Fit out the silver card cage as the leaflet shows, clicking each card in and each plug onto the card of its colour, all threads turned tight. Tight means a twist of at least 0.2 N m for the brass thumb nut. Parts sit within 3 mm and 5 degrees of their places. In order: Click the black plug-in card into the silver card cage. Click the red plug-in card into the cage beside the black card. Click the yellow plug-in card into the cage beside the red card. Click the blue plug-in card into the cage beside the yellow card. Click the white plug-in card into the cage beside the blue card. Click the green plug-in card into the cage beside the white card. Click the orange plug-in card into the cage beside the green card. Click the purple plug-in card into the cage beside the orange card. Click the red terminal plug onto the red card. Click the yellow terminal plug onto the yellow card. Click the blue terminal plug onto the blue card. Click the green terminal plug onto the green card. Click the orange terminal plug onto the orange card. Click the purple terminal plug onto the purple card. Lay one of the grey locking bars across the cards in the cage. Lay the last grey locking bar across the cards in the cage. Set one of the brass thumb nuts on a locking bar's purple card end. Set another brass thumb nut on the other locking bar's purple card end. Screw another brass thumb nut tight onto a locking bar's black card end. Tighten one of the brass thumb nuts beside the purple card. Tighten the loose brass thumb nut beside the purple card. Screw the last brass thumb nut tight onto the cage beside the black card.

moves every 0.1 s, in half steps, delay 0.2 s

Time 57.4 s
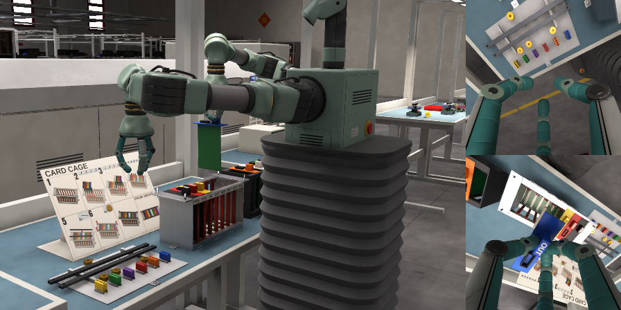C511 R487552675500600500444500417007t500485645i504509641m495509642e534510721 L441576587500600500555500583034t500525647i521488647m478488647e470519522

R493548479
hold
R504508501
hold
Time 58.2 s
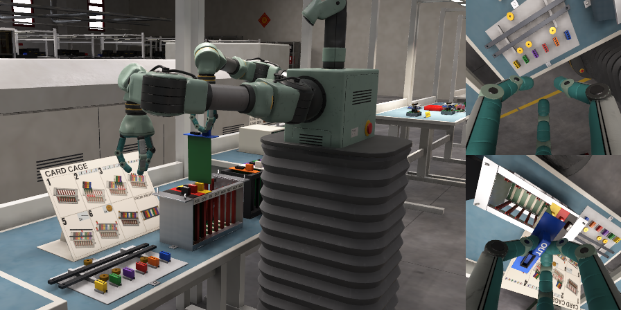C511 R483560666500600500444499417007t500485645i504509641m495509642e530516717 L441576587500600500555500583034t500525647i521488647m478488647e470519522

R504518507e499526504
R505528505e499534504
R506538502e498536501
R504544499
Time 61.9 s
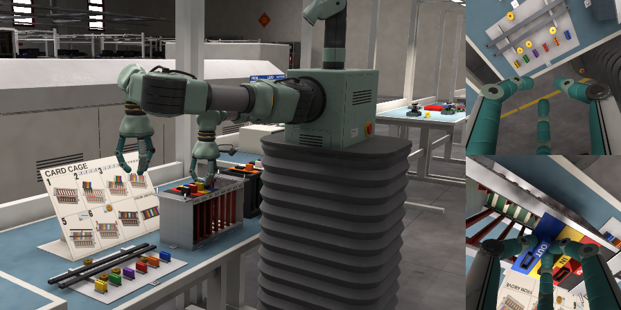C511 R483607666498600500445499417015t500481644i508512642m491511642e533549717 L441576587500600500555500583034t500525647i521488647m478488647e470519522

R505446504t500497502i509500504m491501504
R516434523t500497502i510500504m491500504
R534450555t500497501m494500502
R552478588t500498501i504500501m496500501
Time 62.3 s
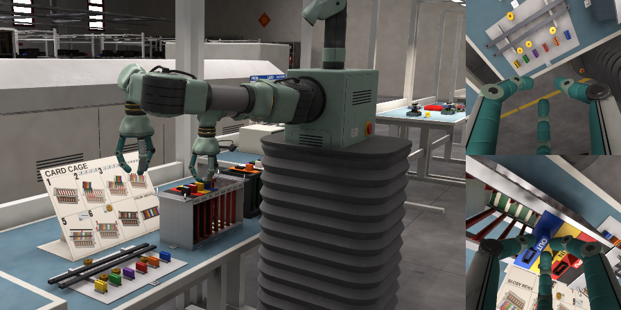C511 R484599668498600500444499417025t500479646i516512646m483512646e533545719 L441576587500600500555500583034t500525647i521488647m478488647e470519522

R560492602i503500501
R563498607
R564498605
R564498603
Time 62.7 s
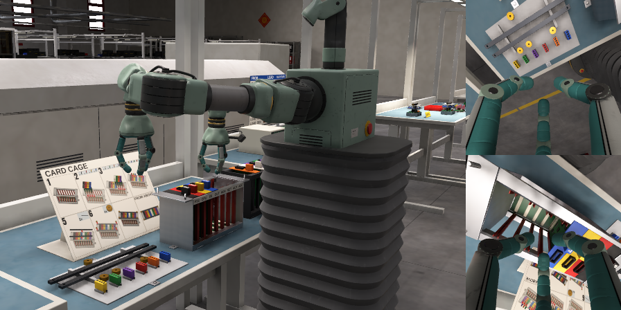C511 R495597687497600500444498417030t500477647i520512647m480512646e546543733 L441576587500600500555500583034t500525647i521488647m478488647e470519522

R562498603501500498500
R562498605
R564498605
R564498605501502498500
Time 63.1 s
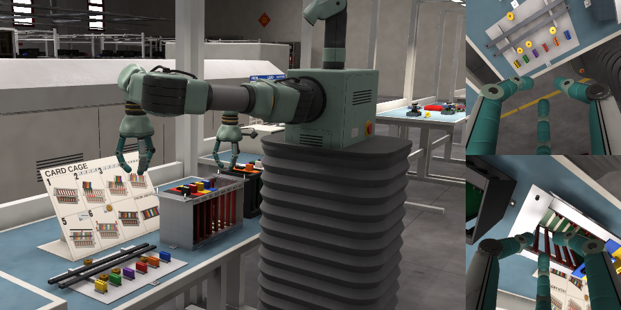C511 R506597706498600500444499417030t500477647i520512647m480512646e563541745 L441576587500600500555500583034t500525647i521488647m478488647e470519522

R564498605
R562498605
R564498605
R564498605
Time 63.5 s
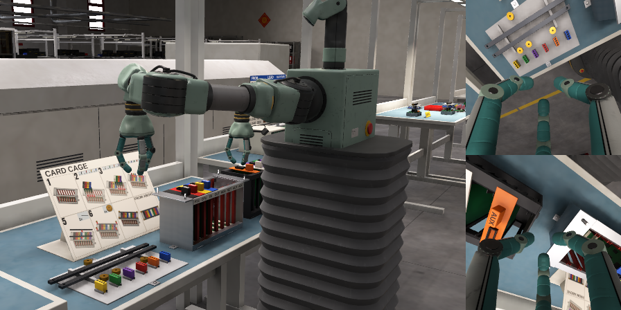C511 R517597726499600500444499417030t500477647i520512647m480512646e581539753 L441576587500600500555500583034t500525647i521488647m478488647e470519522

R564498605
R558502597501500498500
R549510583
R536526558
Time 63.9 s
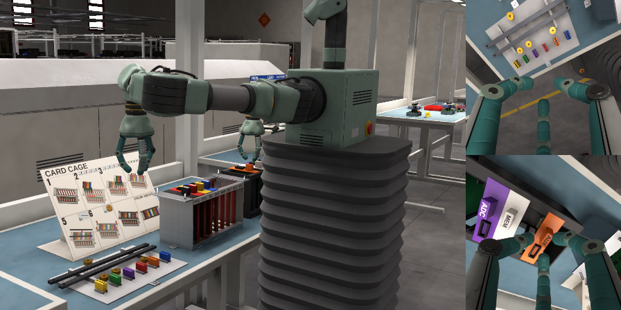C511 R528598745499600500444499417030t500477647i520512647m480512646e597536756 L441576587500600500555500583034t500525647i521488647m478488647e470520522

R518544530500500500500
R508544508
R502526501
hold
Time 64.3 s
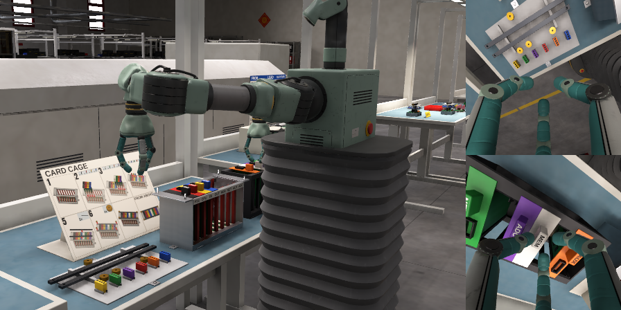C511 R531604751500600499444499417030t500477647i520512647m480512646e602539756 L441576587500600500555500583034t500525647i521488647m478488647e470519522

Rt500498500
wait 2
Rt500503501i496497500m504497500
hold
Rt500504500i495497500
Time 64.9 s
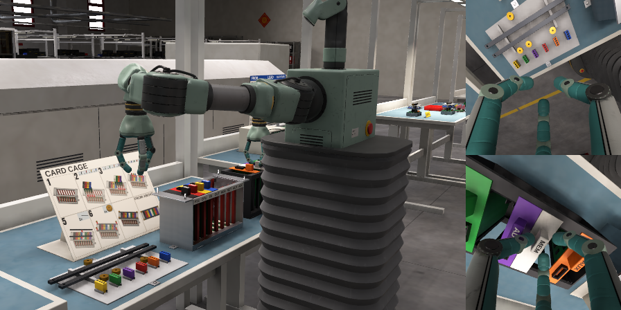C511 R531605750500600500444500417027t500479647i519510647m482511647e602540756 L441576587500600500555500583034t500525647i521488647m478488647e470519522

Rt500503500i495498500m504497500
Rt500500499i495498500m504498500
Rt500499500i500500499m504498500
Rt500510496i489493494m510494494
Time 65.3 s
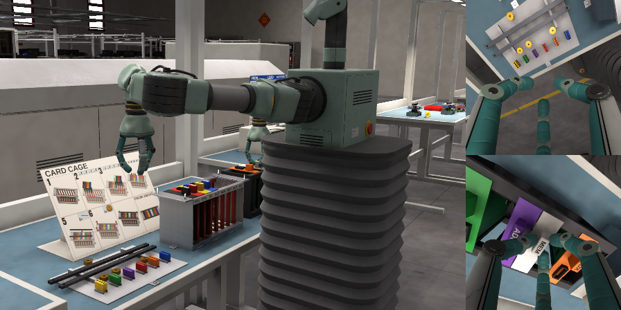C511 R531605751500600500444499417020t500481647i514509647m485509647e602540756 L441576587500600500555500583034t500525647i521488647m478488647e470519522

Rt500527485i470482476m529483477
Rt500539472i459476456m540476456
Rt500541466i463475454m536475455
Ri465475456m536476455
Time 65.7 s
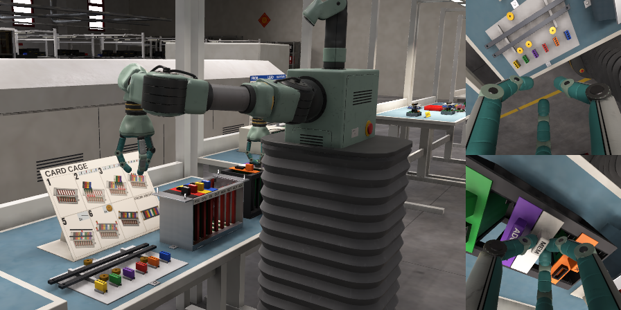C511 R531606751500600500444499417007t500483646i505507643m494507642e602540756 L441576587500600500555500583034t500525647i521488647m478488647e470519522

Rt500539468i464475454
R502480499t500539469
R502452499
R502416499m535475456
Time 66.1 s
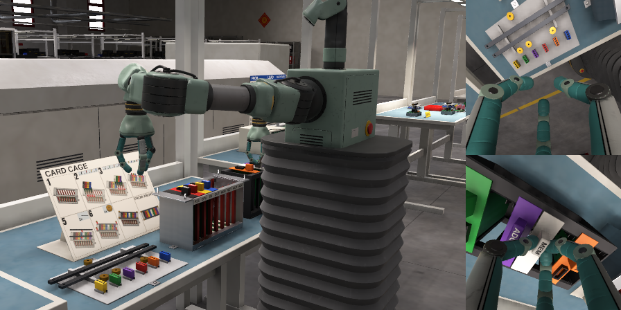C511 R531605750500600499444499417006t500484645i505508643m495508642e602539756 L441576587500600500555500583034t500525647i521488647m478488647e470519522

R502386499
R502370499
R502366499
R502366499
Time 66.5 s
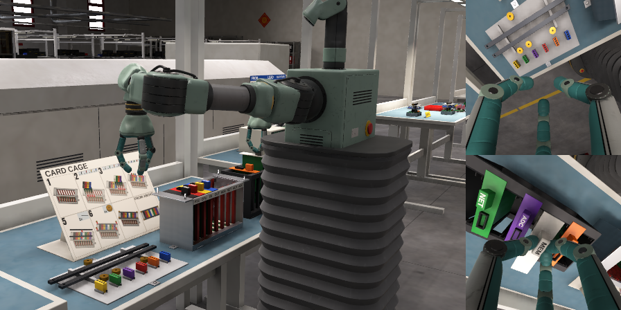C511 R531587751499600500444499417006t500484645i505508643m495508642e602531756 L441576587500600500555500583034t500525647i521488647m478488647e470519522

R502366499
R496376491
R490392476
R476420452
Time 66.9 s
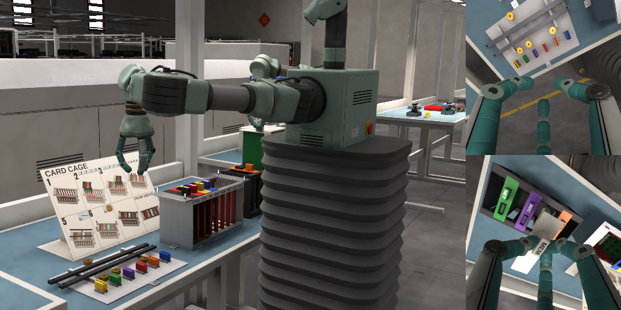C511 R531563750499600499444499417006t500484645i505508643m495508642e601518756 L441576587500600500555500583034t500525647i521488647m478488647e470519522

R459452424
R447478402
R440492388
R439496385
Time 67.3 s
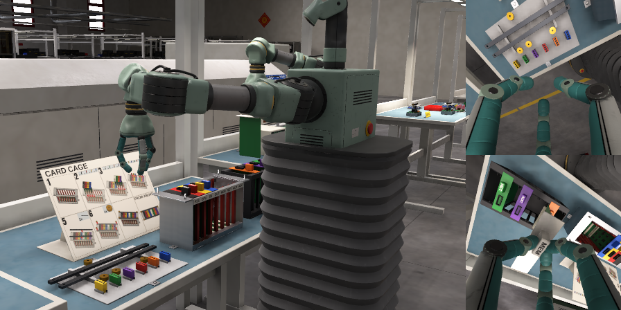C511 R523552736500600500444500417006t500484645i505508643m495508642e591512754 L441576587500600500555500583034t500525647i521488647m478488647e470519522

R440498383
R439498385
R439498385
R439496385
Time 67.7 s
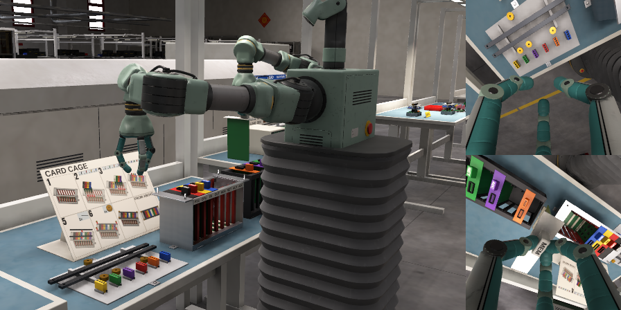C511 R511552714500600500444500417006t500484645i505508643m495508642e572512749 L441576587500600500555500583034t500525647i521488647m478488647e470519522

R439496385
R441498386
R441498386
R442500390
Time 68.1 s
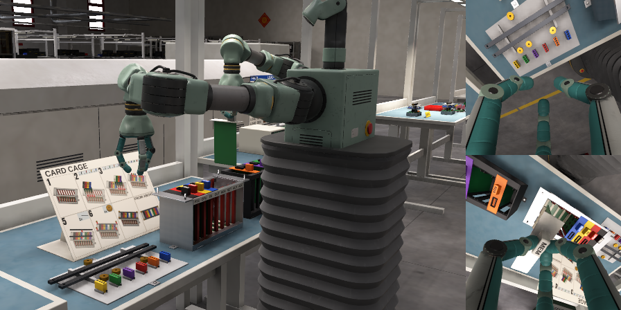C511 R499552693500600500444500417006t500484645i505508643m495508642e552512739 L441576587500600500555500583034t500525647i521488647m478488647e470519522

R443502392
R456518415
R475542447
R491548479
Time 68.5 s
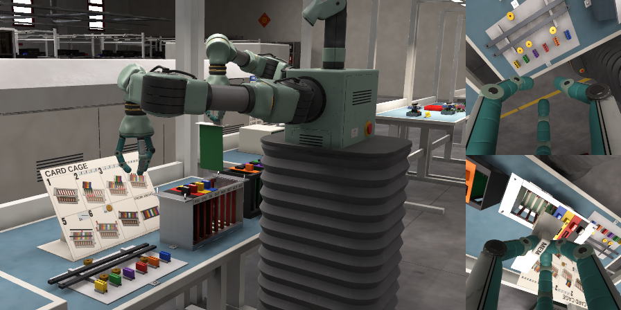C511 R489553676500600500444500417006t500484645i505508643m495508642e537512725 L441576587500600500555500583034t500525647i521488647m478488647e470519522

R501532496
hold
hold
R504494499500500500500
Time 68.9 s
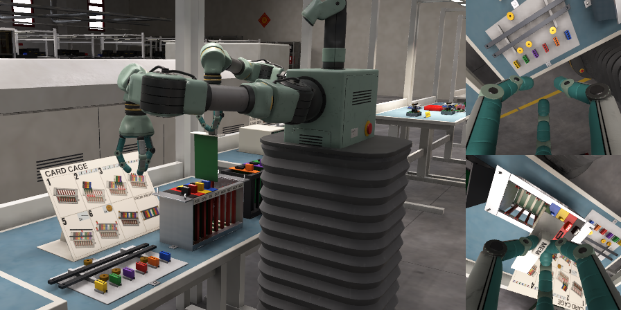C511 R488560673500600500444500417006t500484645i505508643m495508642e535518723 L441576587500600500555500583034t500525647i521488647m478488647e470519522

hold
R502500501499500502500
R501508504499500504500
R503518505
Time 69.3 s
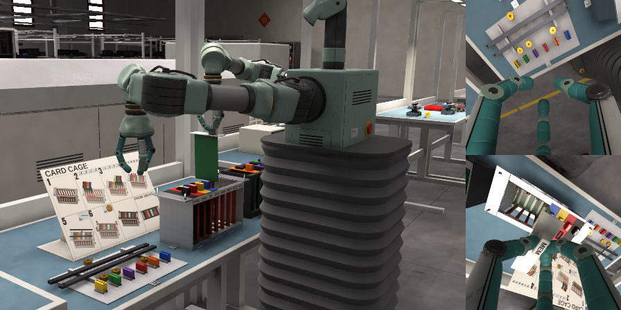C511 R488561673499600499444499417006t500484645i505508643m495508642e535518723 L441576586500600500555500583034t500525647i521488647m478488647e470519522

R503528503
R504536501499500502500
R504542501
R504552501
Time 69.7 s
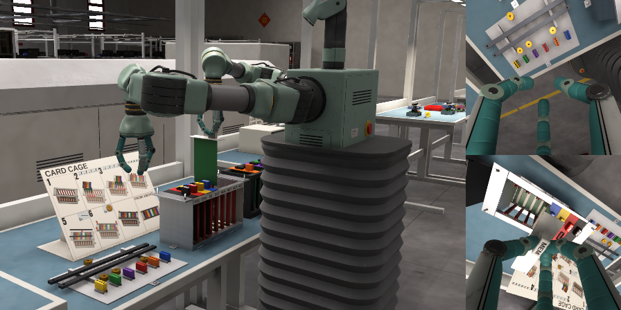C511 R487566673498600499444498417006t500484645i505508643m495508642e535522724 L441576587500600500555500583034t500525647i521488647m478488647e470519522

R504568501
R504586501
R504602501e505582497
R504608501
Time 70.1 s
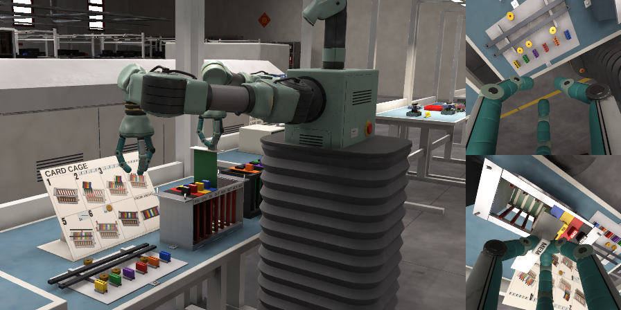C511 R487578673498600499444498417006t500484645i505508643m495508642e536531725 L441576587500600500555500583034t500525647i521488647m478488647e470519522

R504606499
R504602501
R503586505
R503568505
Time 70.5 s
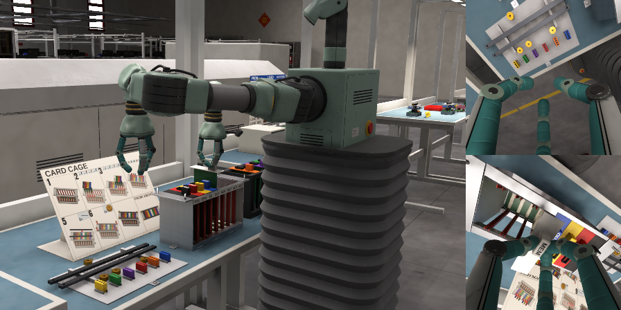C511 R488596673498600499444498417006t500485644i505508642m495508642e537544724 L442576586500600500555500583034t500525647i521488647m478488647e470519522

R503556505
R503548503
R503542503
R504534501
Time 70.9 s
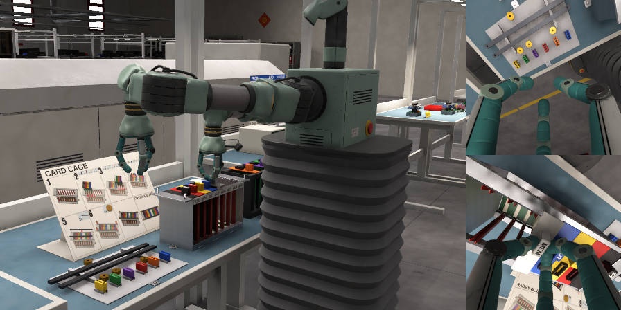C511 R488606673498600499444498417006t500485644i505508642m495508642e539551724 L441576587500600500555500583034t500525647i521488647m478488647e470519522

R502530499
hold
R501528496t500538470i465474455
R501520496
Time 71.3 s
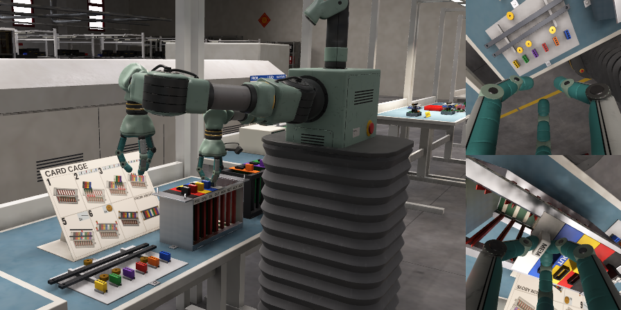C511 R488606673497600499444497417006t500485644i504508642m495508641e539552724 L442576587500600500555500583034t500525647i521488647m478488647e470519522

R501506496m534475457
R502498499
hold
R502498499
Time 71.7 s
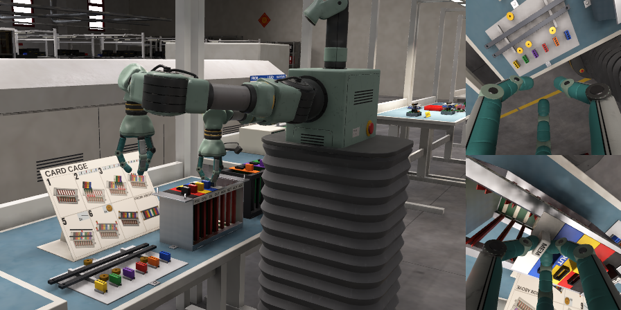C511 R488606673498600499444498417006t500485644i505508642m496508642e538551723 L441576587500600500555500583034t500525647i521488647m478488647e470519522

hold
hold
hold
Rt500522488i478484481m521485482
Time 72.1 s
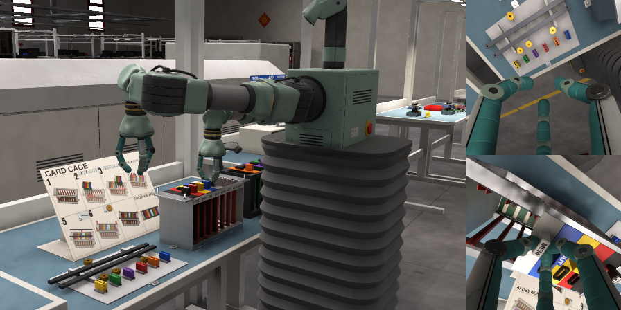C511 R488606673498600499444498417006t500485644i504508642m495508642e538551724 L441576587500600500555500583034t500525647i521488647m478488647e470519522

Rt500499500i499500500m501500500
Rt500499500i501501500m499501500
Rt500498500i502501500m499501500
R502500499t500498499i502501499m498501499
hold
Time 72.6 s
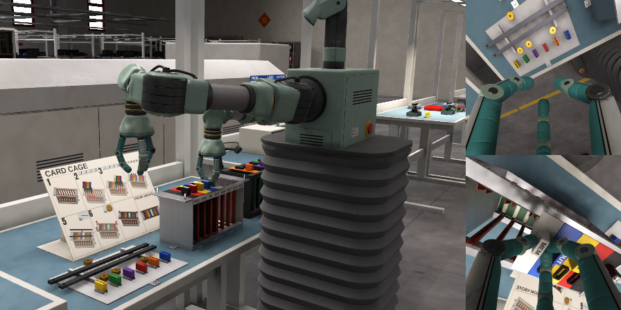C511 R487606673498600499444498417012t500481645i507509643m493509643e538551724 L441576587500600500555500583034t500525647i521488647m478488647e470519522

Rt500499500i501501500m499501500
Rt500499500
R504478501
R507446506
R519434528i504501501m496501501
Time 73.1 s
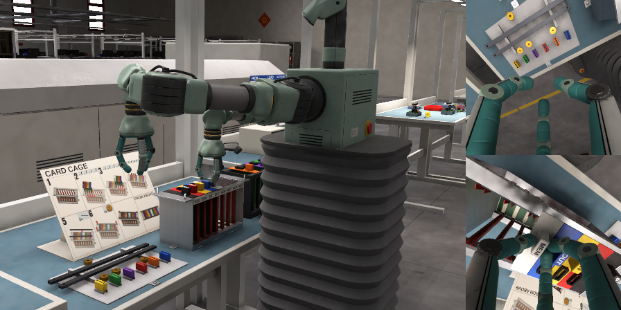C511 R488605673498600499444498417015t500479645i508510643m492510643e538551724 L441576587500600500555500583034t500525647i521488647m478488647e470519522

R539452561t500500501i508502502m493501502
R557478591t500499502i509502503m491501503
R565492608t500498502i508501503m492501503
R568498611501500498500m494501502
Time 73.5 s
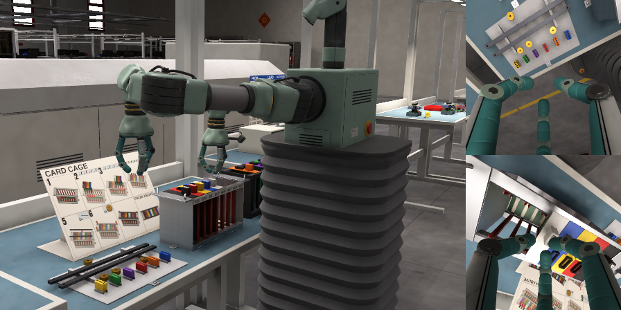C511 R494597685498600499444498417024t500478646i515512645m485511645e545545732 L441576587500600500555500583034t500525647i521488647m478488647e470519522

R569500609i503500501
R567498608i502500500
R567498608
R567498608
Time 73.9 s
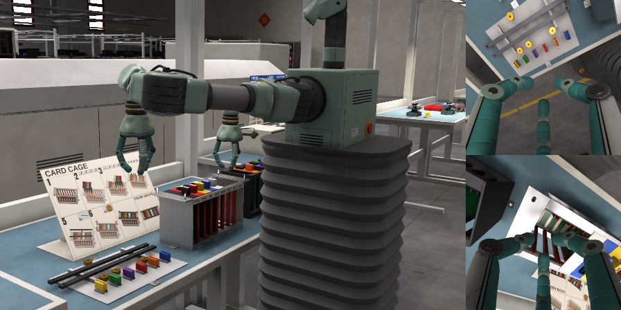C511 R505597703498600499444498417029t500477647i519512647m481512646e563543745 L441576587500600500555500583034t500525647i521488647m478488647e470519522

R568498611
R568498611501500498500
R566498610
R567498608
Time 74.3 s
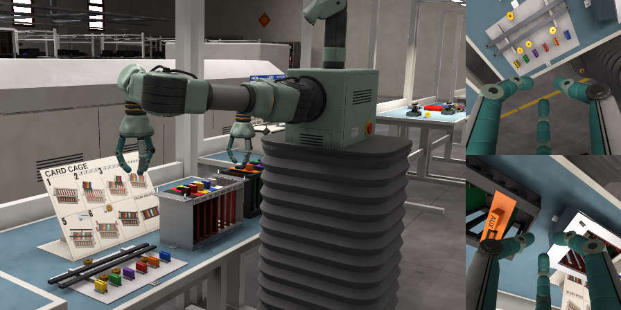C511 R519597726499600499444499417030t500477647i520512646m480512646e582541753 L441576587500600500555500583034t500525647i521488647m478488647e470519522

R567498608
R567498608
R566498610
R566498610
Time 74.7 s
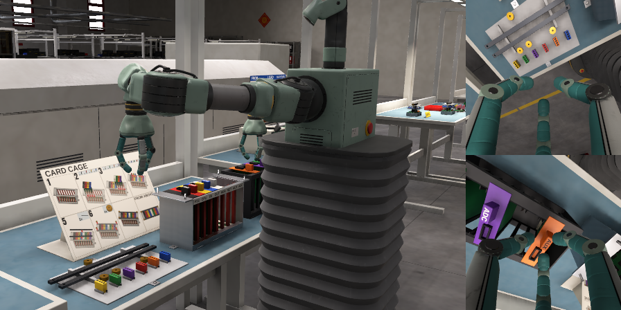C511 R531597746499600499444499417030t500477647i520512646m480512646e600538756 L441576587500600500555500583034t500525647i521488647m478488647e470519522

R567498608501500498500
R563502601
R556508589
R542524566
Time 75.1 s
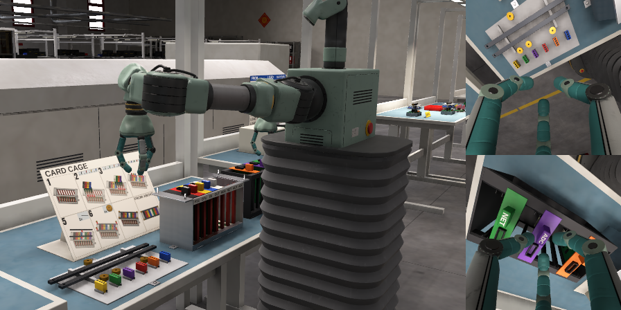C511 R543598766500600499444499417030t500477647i520512646m480512646e612535756 L441576587500600500555500583034t500525647i521488647m478488647e470519522

R524544534
R508546508
R501528498
hold
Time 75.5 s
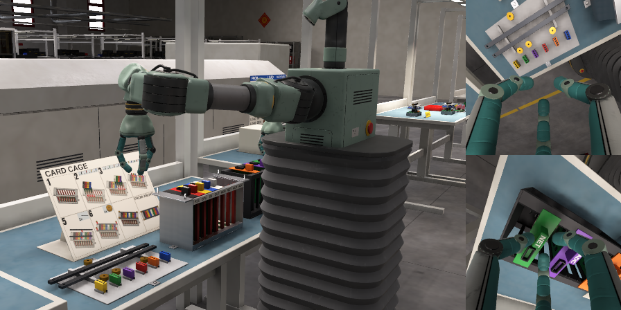C511 R547605772500600499444499417030t500477647i520512646m480512646e615537755 L441576587500600500555500583034t500525647i521488647m478488647e470519522

R501498498502500501500
hold
hold
Rt500505500i496498500m503498500
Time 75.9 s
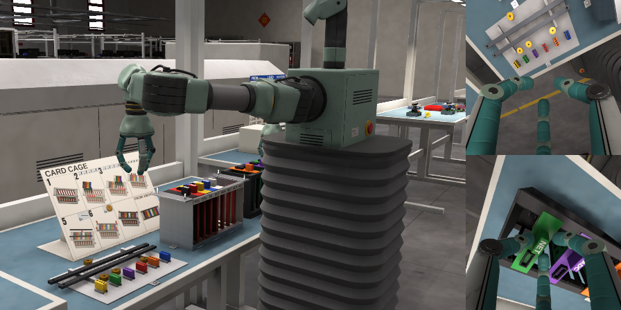C511 R546605772500600500444500417030t500477647i520512646m480512646e615538755 L441576587500600500555500583034t500525647i521488647m478488647e470519522

hold
Rt500505500i496498500
Rt500505500i496497500m503498500
Rt500500499i496497500m503498501
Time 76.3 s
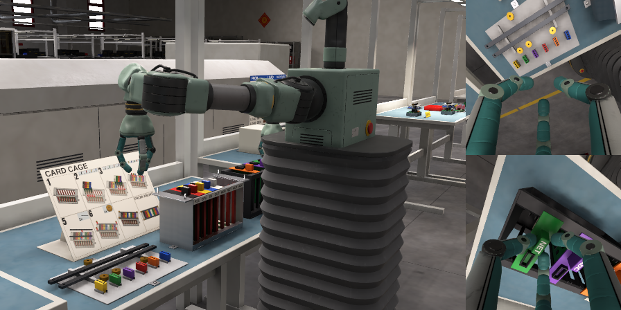C511 R546605772500600500444500417023t500481647i517510647m483510646e615538755 L441576587500600500555500583034t500525647i521488647m478488647e470519522

Ri500499500m503498501
Rt500502499i499499499m500499500
Rt500520491i479488486m520488487
Rt500535479i462478467m536479467
